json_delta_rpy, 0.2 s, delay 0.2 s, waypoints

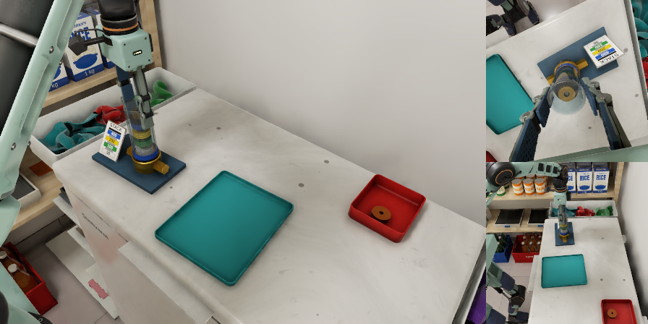R 454 320 168, 0 -1 -100, 12 99 -1, 55. Base. Camera 97 -269 605, 58 48 -66, 65 -76 3

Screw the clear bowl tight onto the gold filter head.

{"arm": {"position": {"x": -0.2, "y": 0.9, "z": 0.0}, "rotation": {"roll": 0.6, "pitch": -0.5, "yaw": -54.5}, "grip": 0.33}, "base": {"forward": 0.1, "left": -0.2, "turn_left": 0.0}}
